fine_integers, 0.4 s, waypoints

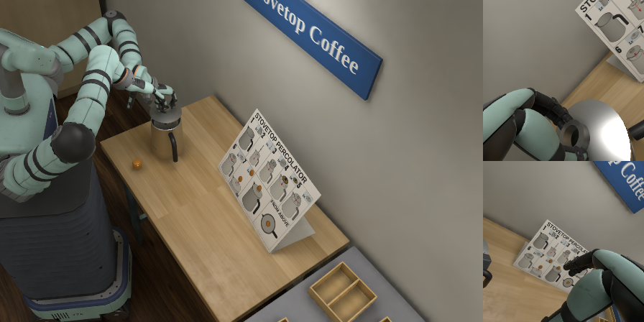R 405 -11 437, 0 0 -100, 100 0 0, 81, tips 13 -10 103, 18 89 104, 3 90 105. L 461 193 235, 1 0 -100, -89 -46 -1, 32, tips 14 -10 104, 20 -55 105, 6 -54 107. Base. Camera 491 -1012 1390, 14 62 -77, 99 -13 7
40459,-1055,43657,-22192,-22204,40,8060,1260,-1034,10330,1783,8897,10428,338,8962,10529,46050,19269,23462,-26779,16371,-134,3152,1373,-1045,10446,1971,-5544,10461,632,-5370,10674,0,0,0

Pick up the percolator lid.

40506,-1046,43639,-22204,-22215,31,8060,1258,-1031,10331,1785,8896,10429,337,8960,10529,45591,19594,22161,-26792,16372,-97,1734,1386,-3143,10044,1902,-4932,10288,478,-4080,10065,-26,87,1
